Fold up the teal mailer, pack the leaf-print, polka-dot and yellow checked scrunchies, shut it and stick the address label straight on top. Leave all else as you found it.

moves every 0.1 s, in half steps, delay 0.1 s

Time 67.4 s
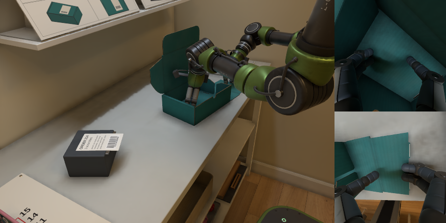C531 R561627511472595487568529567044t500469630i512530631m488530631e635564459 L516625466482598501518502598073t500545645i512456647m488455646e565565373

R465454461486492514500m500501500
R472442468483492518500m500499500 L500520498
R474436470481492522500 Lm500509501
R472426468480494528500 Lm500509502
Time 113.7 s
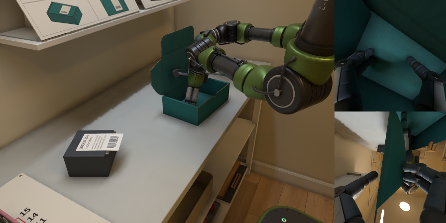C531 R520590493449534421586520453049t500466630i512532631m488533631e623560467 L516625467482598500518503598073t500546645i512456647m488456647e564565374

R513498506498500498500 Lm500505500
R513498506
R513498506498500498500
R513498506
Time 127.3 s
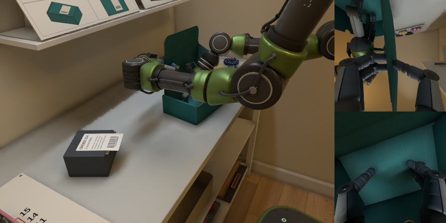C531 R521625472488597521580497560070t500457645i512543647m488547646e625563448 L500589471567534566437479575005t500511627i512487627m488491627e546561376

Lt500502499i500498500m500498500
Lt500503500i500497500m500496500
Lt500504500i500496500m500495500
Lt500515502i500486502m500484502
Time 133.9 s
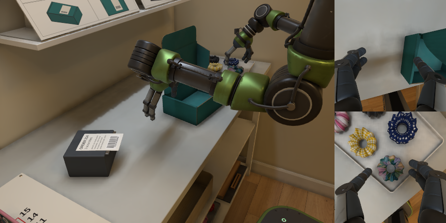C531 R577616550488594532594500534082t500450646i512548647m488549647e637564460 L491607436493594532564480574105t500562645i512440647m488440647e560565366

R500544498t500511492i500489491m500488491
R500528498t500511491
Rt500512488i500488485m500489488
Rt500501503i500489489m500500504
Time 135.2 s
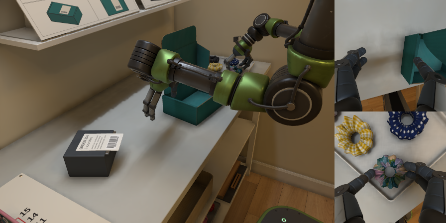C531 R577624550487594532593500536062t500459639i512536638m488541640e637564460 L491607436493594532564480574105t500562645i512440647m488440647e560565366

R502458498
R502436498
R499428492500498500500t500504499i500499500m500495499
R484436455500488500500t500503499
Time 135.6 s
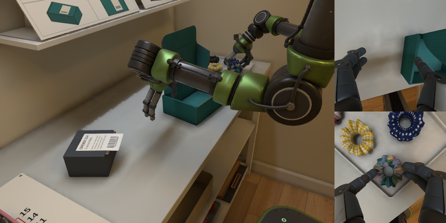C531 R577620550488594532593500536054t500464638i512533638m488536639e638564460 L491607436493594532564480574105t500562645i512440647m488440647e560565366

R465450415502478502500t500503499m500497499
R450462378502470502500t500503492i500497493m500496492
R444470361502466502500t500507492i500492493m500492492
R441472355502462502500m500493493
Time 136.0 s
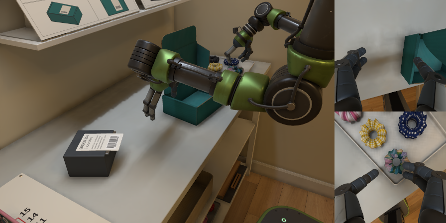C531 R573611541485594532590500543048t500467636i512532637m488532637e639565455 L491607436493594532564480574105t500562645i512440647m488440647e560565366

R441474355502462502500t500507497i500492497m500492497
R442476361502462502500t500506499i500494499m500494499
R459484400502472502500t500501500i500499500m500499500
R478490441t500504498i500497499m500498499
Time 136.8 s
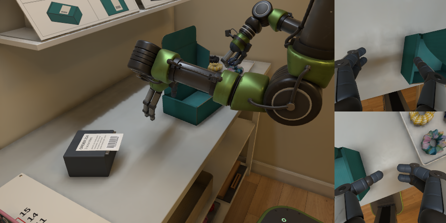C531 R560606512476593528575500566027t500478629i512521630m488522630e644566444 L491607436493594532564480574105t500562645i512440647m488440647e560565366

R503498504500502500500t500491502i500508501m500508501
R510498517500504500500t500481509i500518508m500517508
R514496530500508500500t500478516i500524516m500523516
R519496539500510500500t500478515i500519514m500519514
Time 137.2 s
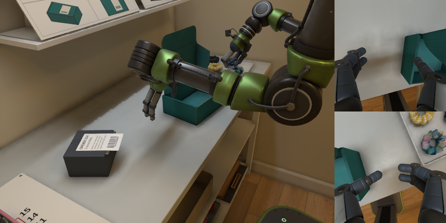C531 R560606512476593528576500565037t500472631i512526632m488527632e644566444 L491607436493594532564480574105t500562645i512440647m488440647e560565366

R520496543500512500500i500511508
R522496545498512500500i500507503m500507503
R522496545498512498500
R520496545498512498500t500499500
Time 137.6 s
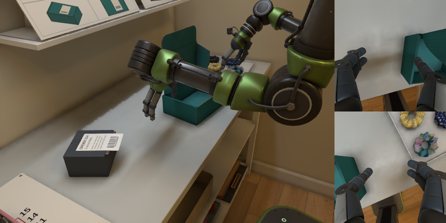C531 R563605518477593529579500561079t500451646i512546646m488546646e643566446 L491607436493594532564480574105t500562645i512440647m488440647e560565366

R520496545500514498500i500501500
R520496545500514500500
R522494545500514500500
R522494545500512500500
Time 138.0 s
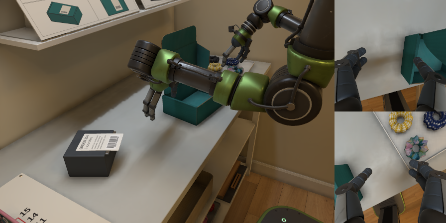C531 R566605526480593530583500555083t500450646i512549647m488549647e641566449 L491607436493594532564480574105t500562645i512440647m488440647e560565366

R522496545500512500500
R520496545500512500500
R520496545500512500500
R520494545500512500500
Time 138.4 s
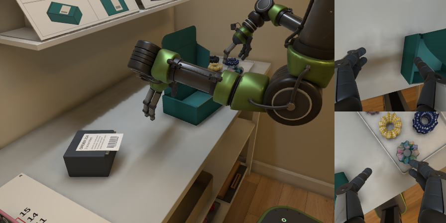C531 R570605533482593531587500550083t500450646i512549647m488549647e640565452 L491607436493594532564480574105t500562645i512440647m488440647e560565366

R520496545498512498500
R522494545498512498500
R520496545500512498500
R522496545500512500500
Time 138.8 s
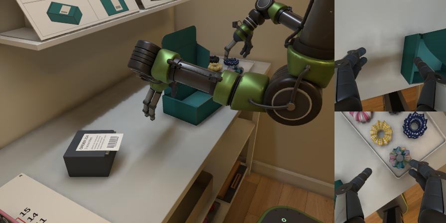C531 R572604540484594531590500544083t500450646i512549647m488549647e639565456 L491607436493594532564480574105t500562645i512440647m488440647e560565366

R520496545500512500500
R520494543500512500500
R518496535500510500500
R513496524500508500500
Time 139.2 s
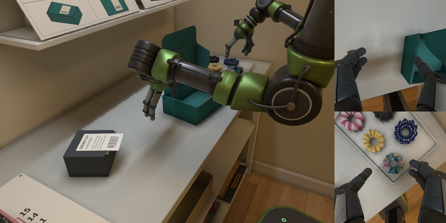C531 R576604547487594531592500539083t500450646i512549647m488549647e638564459 L491607436493594532564480574105t500562645i512440647m488440647e560565366

hold
hold
hold
hold
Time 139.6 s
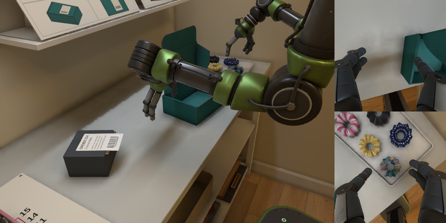C531 R577603550488594532593500536083t500450646i512549647m488549647e637564461 L491607436493594532564480574105t500562645i512440647m488440647e560565366

R502536500
R502572500
R502598500
R502600500t500504500i500496500m500496500
R502584500t500512491i500488491m500488491
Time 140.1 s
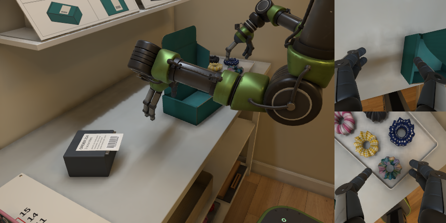C531 R577611550488594532593500536083t500450646i512549647m488549647e637564461 L491607436493594532564480574105t500562645i512440647m488440647e560565366

R502564498
R502540498t500513485i500487485m500487485
R502522498t500512490i500489490m500489490
R502514498t500499502i500489493m500501501
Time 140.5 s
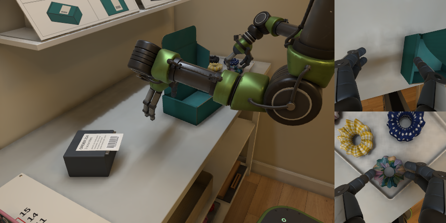C531 R577622550487594532593500536059t500461637i512536637m488537637e637564461 L491607436493594532564480574105t500562645i512440647m488440647e560565366

R502510498t500498506i500490497
R503512496t500504499i500503500m500495499
R503516496t500508495i500503501m500492497
R502518498t500509494
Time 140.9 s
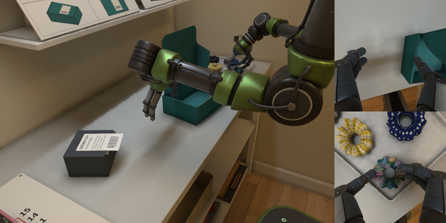C531 R577623550487594532593501535054t500461637i512525631m488539637e637564461 L491607436493594532564480574105t500562645i512440647m488440647e560565366

R502516498t500507497
R503514496
hold
hold
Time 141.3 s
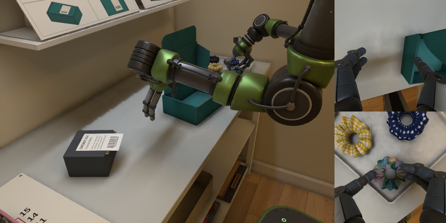C531 R577625550488594532593500536054t500462633i512529631m488539634e637564461 L490607436493594532564480574105t500562645i512440647m488440647e560565366

hold
hold
hold
R504506499496500499500t500505499m500494500
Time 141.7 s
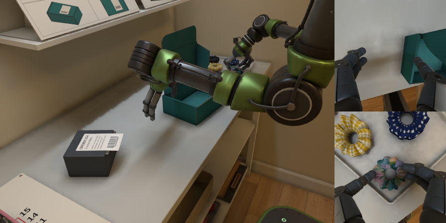C531 R577625550488594532593499536055t500462633i512529632m488539633e637564461 L491607436493594532564480574105t500562645i512440647m488440647e560565366

R504504499492500499500t500502500m500498500
R502502498488500496500t500499501i500501500m500501501
R502500500486500496500t500497503i500503500m500502503
R502498500486500496500t500496505i500504500m500504505
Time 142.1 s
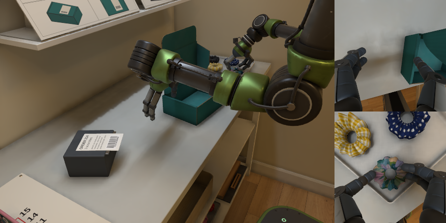C531 R577625550489595530593499536056t500462633i512530632m488539633e637563462 L491607436493594532564480574105t500562645i512440647m488440647e560565366

R502498500488500496500t500495507i500505503m500505507
Rt500490511i500515515m500510512
Rt500491510i500515515m500506509
R500502498496500499500t500491508i500512512m500502506
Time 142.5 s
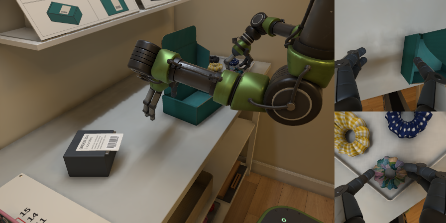C531 R577625550491597524593500536068t500456640i512536636m488546641e635563465 L491607436493594532564480574105t500562645i512440647m488440647e560565366

R502502498498500500500t500499502i500503503m500499502
Rt500502499
Rt500504498m500498501
Ri500499500
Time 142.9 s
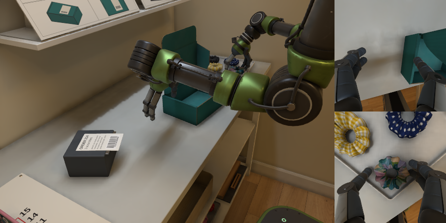C531 R577625550492597523593499536081t500450647i512547647m488548646e635562466 L491607436493594532564480574105t500562645i512440647m488440647e560565366

hold
R500504498
hold
Rt500504498i500496498m500495498
R500506498t500512488i500488488m500487488
R500508498t500513487i500488487m500487488
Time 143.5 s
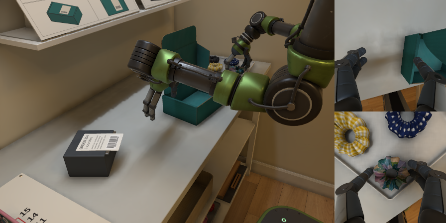C531 R577625550492597523593499536074t500454645i512544646m488547645e635562466 L491607436493594532564480574105t500562645i512440647m488440647e560565366

R500508498t500509492i500490489m500492495
Rt500505505i500501505m500496505
R502502498t500508506i500499508m500493506
Rt500511505i500496507m500490504
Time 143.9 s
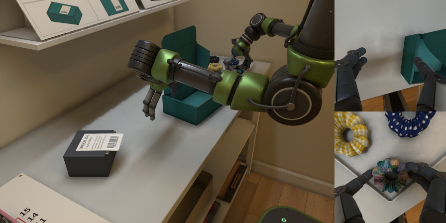C531 R577626550492597523593500536067t500457639i512540639m488543640e635562466 L491607436493594532564480574105t500562645i512440647m488440647e560565366

Rt500512501i500493502
Rt500512498i500493498m500490499
hold
Rt500510497
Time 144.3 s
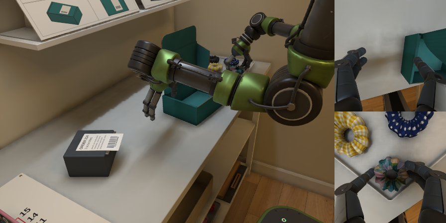C531 R577626550492597523594499535063t500460642i512538643m488542642e635562466 L491607436493594532564480574105t500562645i512440647m488440647e560565366

hold
hold
R500478498505500505500
R500450498511500506500i500494498
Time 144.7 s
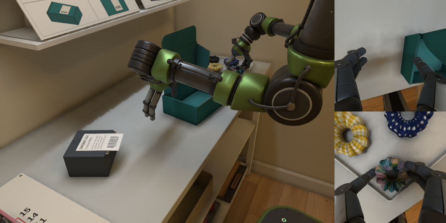C531 R577626550492597523594499535060t500462641i512537642m488541641e635562466 L491607436493594532564480574105t500562645i512440647m488440647e560565366

R501424496515500508500m500490499
R499414490517498508500
R484428453513488508500
R465446413509478505500
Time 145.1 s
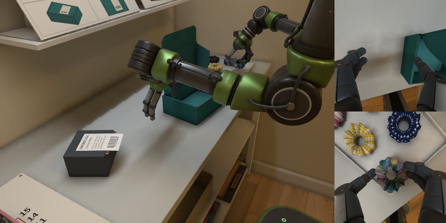C531 R577616550489595530593500536057t500463640i512535641m488539641e637564462 L491607436493594532564480574105t500562645i512440647m488440647e560565366

R450462376506468503500
R442470361504464503500
R441474355504462503500
R439476355504462503500
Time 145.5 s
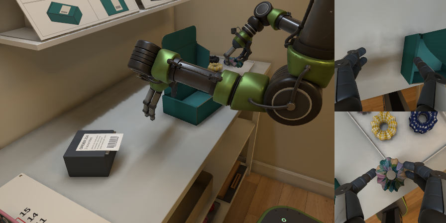C531 R570610533482593531587500550056t500464640i512535640m488538641e640565453 L491607436493594532564480574105t500562645i512440647m488440647e560565366

R439478355504462503500
R439478355502462502500
R437478354502462502500t500505498m500494499
R435480356502462502500
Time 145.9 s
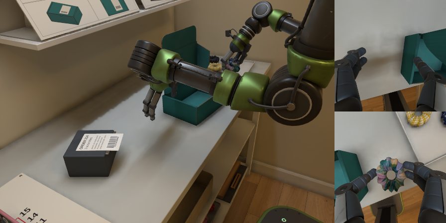C531 R560606511476593529575499566054t500464640i512534640m488537641e644566444 L491607436493594532564480574105t500562645i512440647m488440647e560565366

R432480358502460502500i500497499
R428482359502460502500
R421484364502458500500
R412486371500456500500i500497499m500494499
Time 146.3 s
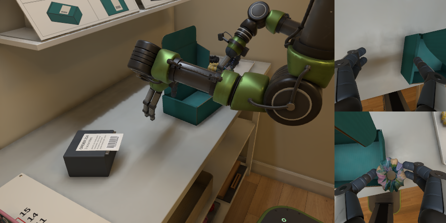C531 R549603489470592525560498580053t500465639i512534640m488537641e647566441 L491607436493594532564480574105t500562645i512440647m488440647e560565366

R399488384498452500500m500494498
R387490398498450500500
R374492419496448499500t500505499
R371496440496450499500i500498499
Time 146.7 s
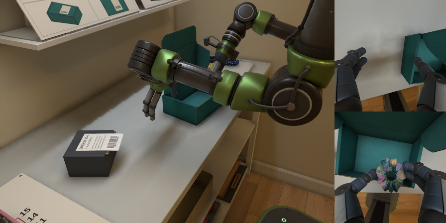C531 R533602472465592517539498592052t500465639i512533640m488536640e640566445 L491607436493594532564480574105t500562645i512440647m488440647e560565366

R394516462494458499500m500496499
R426540478496472499500i500498499
R461564489498484500500
R484580496m500495499
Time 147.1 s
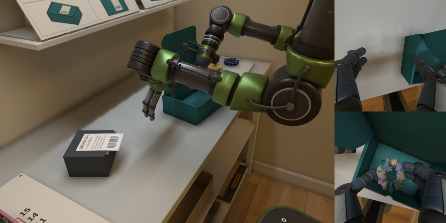C531 R517605466464593507519500598052t500465639i512533639m488536640e623563450 L490607436493594532564480574105t500562645i512440647m488440647e560565366

R496588497
R502590500
R502580500i500498499
R502564500
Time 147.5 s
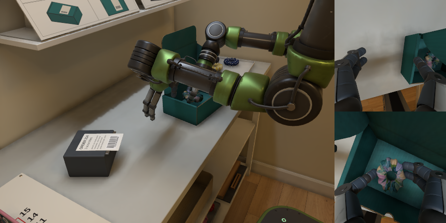C531 R515618465463593507517500599051t500466639i512532639m488535640e621562451 L491607436493594532564480574105t500562645i512440647m488440647e560565366

R502540500t500504498
hold
Ri500498499
Rm500495499
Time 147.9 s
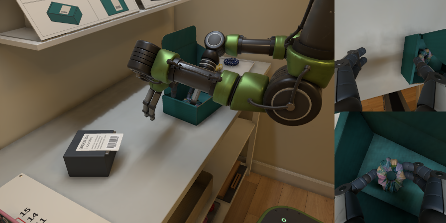C531 R515625465463593507517500599051t500466638i512532638m488535640e620562451 L490607436493594532564480574105t500562645i512440647m488440647e560565366

Ri500497499
Rm500495498
Rt500503499i500498499m500497499
Rt500501500i500499500m500499500
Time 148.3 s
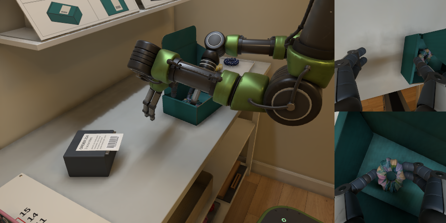C531 R515625465463593507517500599050t500466638i512532638m488535639e620562451 L490607436493594532564480574105t500562645i512440647m488440647e560565366

R502496498t500499501i500501501m500501501
Rt500498504i500503504m500502504
R502494498t500497506i500503505m500503506
Rt500496507i500503507m500504507
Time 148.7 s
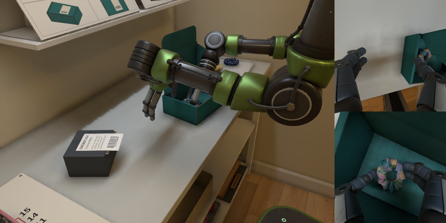C531 R515625465463593507517500599054t500464640i512534640m488537641e620562451 L490607436493594532564480574105t500562645i512440647m488440647e560565366

R502494500t500491505i500510506m500508504
R502488500t500491503i500510504m500507502
R502478500t500492500i500509501m500507500
R502448500t500495500i500505500
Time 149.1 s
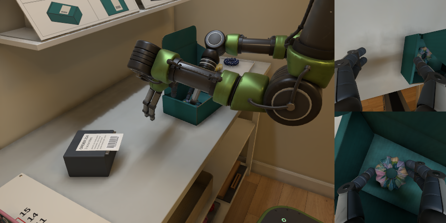C531 R515624465463593507517500599071t500455646i512543647m488545647e620562451 L490607436493594532564480574105t500562645i512440647m488440647e560565366

R502418500i500503500
R502394498
R510388501500502500500t500498500i500503500m500502500
R545412512500512502500t500498500
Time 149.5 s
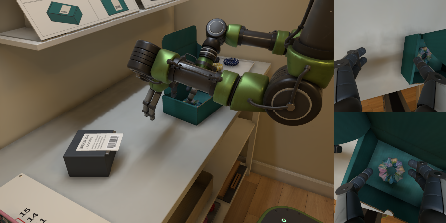C531 R515612465463593507517500599078t500452646i512547647m488547646e621562451 L490607436493594532564480574105t500562645i512440647m488440647e560565366

R585446528502524502500
R617474544502534502500
R629486558504540503500
R625490575504540503500
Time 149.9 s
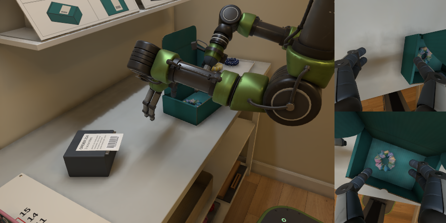C531 R527603470463592512528499596082t500450646i512549647m488549646e630564448 L490607436493594532564480574105t500562645i512440647m488440647e560565366

R615492590504540503500
R599494606504540503500
R587496617504538503500
R576498625504538503500
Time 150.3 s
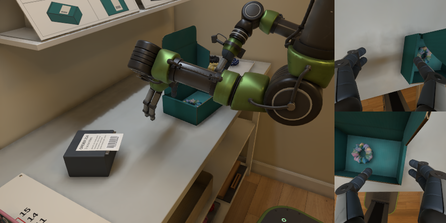C531 R544602483465591520548499588082t500450646i512549647m488549646e644566443 L491607436493594532564480574105t500562645i512440647m488440647e560565366

R569498630502536502500
R563500635502536502500
R558500637502534502500
R554500638502534500500
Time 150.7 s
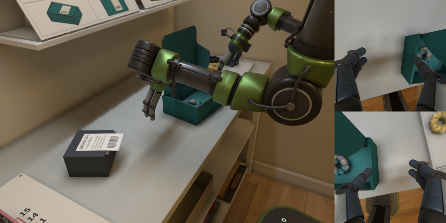C531 R555602503468591527564499577082t500450646i512549647m488549646e645566443 L491607436493594532564480574105t500562645i512440647m488440647e560565366

R550500640502534500500
R548500640504534501500
R548500642504532503500
R548500642504532503500
